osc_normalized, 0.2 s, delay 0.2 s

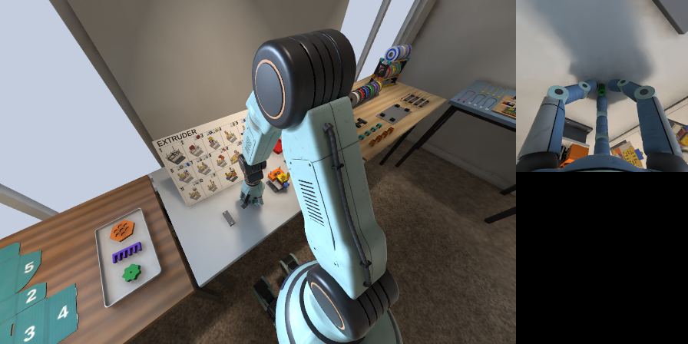R 353 -40 799, 1 0 -100, 100 10 1, 21, tips 0 -18 147, 17 9 147, -16 9 147. Base. Head -36 51. Camera 37 165 1463, 51 -37 -78, -59 -81 0

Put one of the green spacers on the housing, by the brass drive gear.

[0.000, 0.000, 0.000, 0.000, 0.000, 0.000, 0.88, 0.000, 0.007, 0.000, -0.004, -0.008, 0.001, 0.004, -0.008, 0.001, 0.000, 0.000, 0.000, 0.000, 0.000]
